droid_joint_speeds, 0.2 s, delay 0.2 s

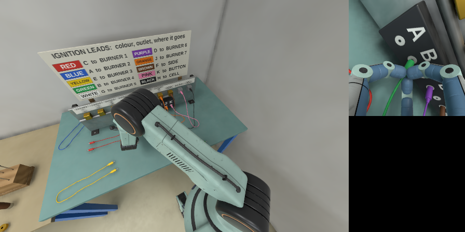R joints -36 54 102 44 -53 43, 600 297 887, 91 0 -42, 21 -87 45, 4, tips 0 -10 134, 7 4 133, -10 6 133. Torso joints 301. Base. Camera 40 181 1547, 57 -24 -78, -38 -92 0

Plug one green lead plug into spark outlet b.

[0.02, 0.01, -0.06, 0.00, 0.05, -0.04, 1.00, 0.000, 0.048, -0.035, -0.057, -0.029, -0.056, 0.054, -0.033, -0.056, 0.000, 0.000, 0.000, 0.00]
